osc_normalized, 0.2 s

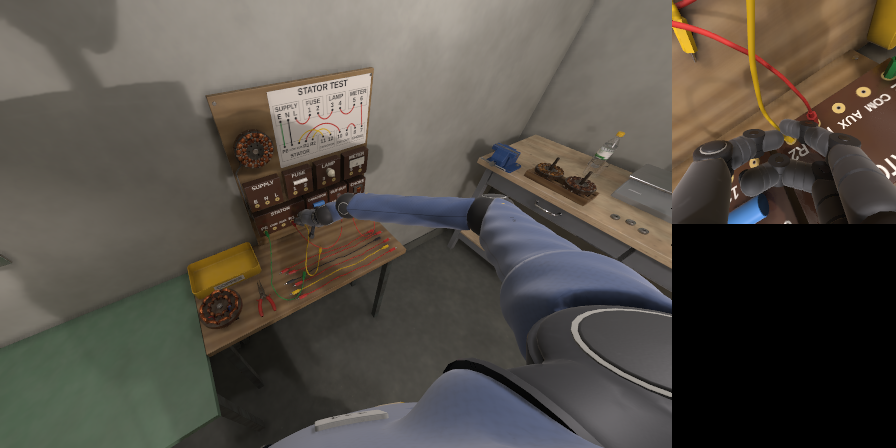R 943 -164 124, 68 21 -70, 22 85 47, 0, tips 0 -12 167, 15 3 172, -15 -25 120. Base. Head -20 45. Camera 133 -35 930, 66 -23 -72, -34 -94 0

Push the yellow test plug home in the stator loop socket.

[0.000, 0.000, 0.000, 0.000, 0.000, 0.000, 1.00, 0.000, -0.192, 0.061, 0.000, 0.154, 0.088, 0.000, 0.000, 0.000, 0.000, 0.000, 0.000, 0.000, 0.000]
